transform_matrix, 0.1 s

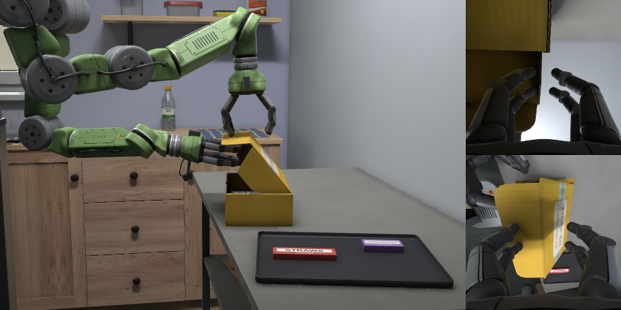R 570 18 208, 7 -1 -100, 100 -6 7, 76, tips 18 -46 147, 18 46 147, -18 46 147, -18 -46 146. L 544 113 128, 99 -4 -14, 4 100 0, 24, tips 18 20 147, 18 -20 147, -18 -20 147, -18 18 146. Base. Camera 450 -1423 402, 5 98 -18, 100 -5 0
right matrix: 0.061 0.996 0.071 0.570 0.998 -0.061 -0.009 0.018 -0.004 0.072 -0.997 0.208; gripper: 0.076; thumb: 0.018 -0.046 0.147; index: 0.018 0.046 0.147; middle: -0.018 0.046 0.147; ring: -0.018 -0.046 0.146
left matrix: -0.141 0.044 0.989 0.544 0.004 0.999 -0.044 0.113 -0.990 -0.002 -0.142 0.128; gripper: 0.024; thumb: 0.018 0.020 0.147; index: 0.018 -0.020 0.147; middle: -0.018 -0.020 0.147; ring: -0.018 0.018 0.146
base: 0.000 0.000 0.000

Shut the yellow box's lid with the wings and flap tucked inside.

right matrix: 0.061 0.996 0.072 0.570 0.998 -0.060 -0.009 0.019 -0.004 0.073 -0.997 0.208
left matrix: -0.142 -0.026 0.989 0.520 -0.006 1.000 0.025 0.137 -0.990 -0.002 -0.142 0.128; gripper: 0.055; thumb: 0.018 0.036 0.147; index: 0.018 -0.038 0.147; middle: -0.018 -0.038 0.147; ring: -0.018 0.038 0.147
